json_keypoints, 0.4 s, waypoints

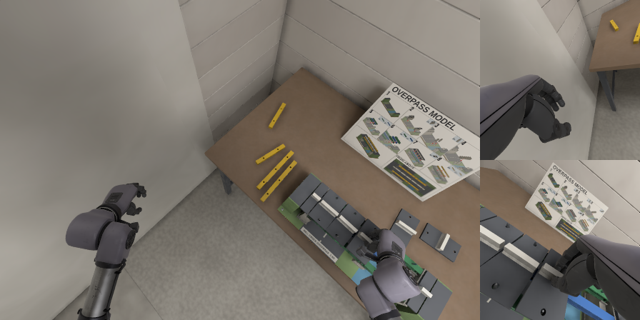R 232 -438 145, 6 1 -100, 72 -70 4, 6, tips 15 34 124, 21 55 126, 5 56 125, -12 43 56, -28 40 51. L 350 331 208, -1 0 -100, -100 0 1, 32, tips 15 -23 124, 23 -70 125, 5 -70 125, -11 -40 66, -27 -37 59. Base. Head 0 69. Camera 216 0 935, 36 0 -93, 0 -100 0
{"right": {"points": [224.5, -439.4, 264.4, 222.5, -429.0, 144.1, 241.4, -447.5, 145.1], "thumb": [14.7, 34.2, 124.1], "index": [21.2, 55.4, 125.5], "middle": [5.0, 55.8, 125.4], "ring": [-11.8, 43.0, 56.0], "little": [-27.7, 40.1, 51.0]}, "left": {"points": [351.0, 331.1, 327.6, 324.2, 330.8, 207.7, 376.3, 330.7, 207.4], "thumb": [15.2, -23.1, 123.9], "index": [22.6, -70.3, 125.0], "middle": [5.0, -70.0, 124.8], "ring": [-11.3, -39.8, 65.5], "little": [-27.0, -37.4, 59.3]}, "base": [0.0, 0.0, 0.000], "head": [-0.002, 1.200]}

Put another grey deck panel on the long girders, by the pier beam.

{"right": {"points": [224.8, -439.5, 252.3, 225.0, -431.5, 132.2, 239.3, -445.5, 132.9], "thumb": [17.0, 55.6, 115.6], "index": [20.2, 41.7, 119.7], "middle": [5.0, 46.7, 121.1], "ring": [-11.6, 42.4, 55.8], "little": [-27.5, 40.2, 50.9]}, "left": {"points": [351.2, 331.0, 327.6, 324.1, 330.7, 207.7, 376.6, 330.5, 207.4], "thumb": [15.1, -22.4, 123.9], "index": [22.6, -70.4, 124.9], "ring": [-11.5, -39.8, 65.6], "little": [-27.4, -38.0, 59.5]}, "head": [-0.004, 1.200]}
